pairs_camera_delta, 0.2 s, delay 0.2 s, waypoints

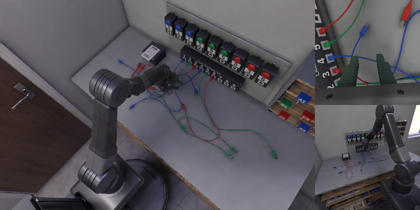R 122 -112 1165, 67 13 74, -59 69 41, 30. Base. Camera 1145, -12 -43 -90

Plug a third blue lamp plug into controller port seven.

position x=+50 y=+22 z=+0 rotation rx=+11.3 ry=+1.1 rz=+21.1 | base forward=+0 left=+0 turn_left=+0.0
